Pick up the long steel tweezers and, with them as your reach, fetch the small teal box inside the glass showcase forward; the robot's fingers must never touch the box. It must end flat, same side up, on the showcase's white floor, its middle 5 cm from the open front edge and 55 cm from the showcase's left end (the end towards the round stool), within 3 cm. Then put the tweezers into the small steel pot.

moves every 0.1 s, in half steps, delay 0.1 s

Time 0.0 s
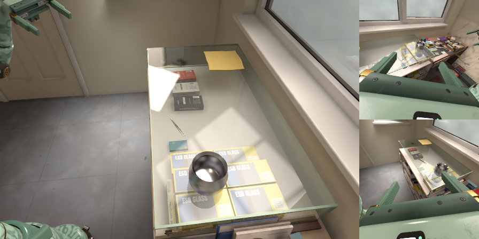C547 R440592278534541585593471476110e393628198 L406574417583533455451506413110e329619425

hold
R500504500e499498492 L500502500
R500512500e498496476 L500512500e488506503
R501524498e498502466 L500526500e482516504
R501538498e498512466 L500538500e485528504
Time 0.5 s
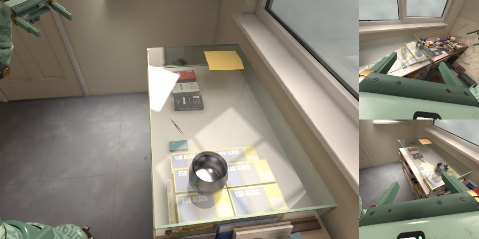C547 R440594278534541585593471477110e392627196 L407576417583533455451506413110e328619425

R501548498e497522468 L503546500e487538500
R500556500e493528470 L503556500e487546498
R500554500e495530476 L500554500e490546497
R500546500502500501500e500530483 L498546499e496544499
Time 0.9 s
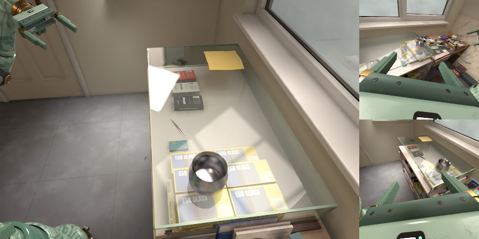C547 R440605278534541585593471477110e391631189 L407587417583533455451506413110e325627425

R500542500e504530485 L500544500499500502500e500542500
R500542500e504530485 L500544500e500540500
R500544500e504532485 L500544500e500542500
R498544499e505534486 L500542500e500544500
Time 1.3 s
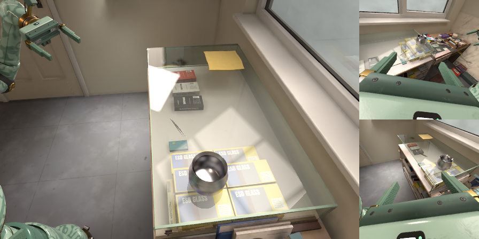C547 R440615278534541585593472476110e392638185 L407596417583533455451505413110e324636425

R498544499e505534486 L500544500e500544500
R500544500e507534488 L500544500e500544500
R500546500e505534486 L498546499e501546498
R498544499500500500500e505532486 L498544499e501546498
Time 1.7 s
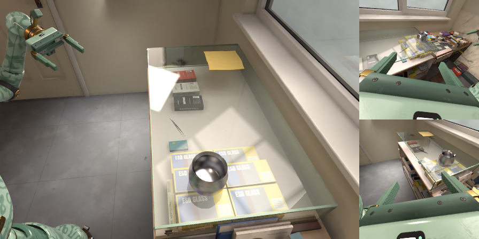C547 R440624278534541585593472476110e392645182 L407605418583533455451506413110e324646425

R498544499e505530486 L498544499e501546498
R498540499e505528486 L498540499e501544498
R498532499e508524486 L498534499e503538502
R497520500e510514487 L497522500501500498500e502528504
